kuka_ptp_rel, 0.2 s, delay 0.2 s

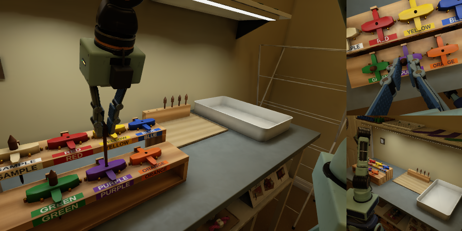R joints -13 26 25 94 -33 54 73, 545 238 225, 32 -10 -94, -34 -94 -1, 15. Torso joints 385. Base. Camera 224 499 409, 46 -81 -36, -85 -52 7

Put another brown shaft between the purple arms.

PTP_REL {A1 -1.26, A2 2.17, A3 -1.62, A4 1.89, A5 -2.16, A6 -3.60, A7 2.73}
GRIP(0.0)
